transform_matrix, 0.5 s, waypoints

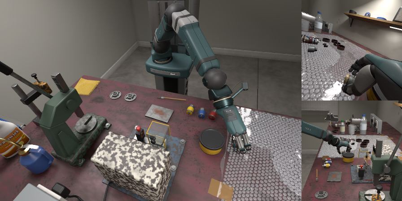R 607 514 912, 4 43 -90, 94 29 17, 40, tips 15 19 124, 21 74 125, 4 74 125. Camera 1002 410 1452, -62 -37 -69, -40 91 -12
matrix: -0.333 0.942 0.036 0.607 0.856 0.286 0.432 0.514 0.397 0.174 -0.901 0.912; gripper: 0.040; thumb: 0.015 0.019 0.124; index: 0.021 0.074 0.125; middle: 0.004 0.074 0.125

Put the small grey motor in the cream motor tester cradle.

matrix: -0.319 0.947 0.025 0.607 0.855 0.276 0.440 0.514 0.410 0.162 -0.898 0.903; gripper: 0.034; thumb: 0.015 0.022 0.124; index: 0.021 0.071 0.125; middle: 0.004 0.073 0.125
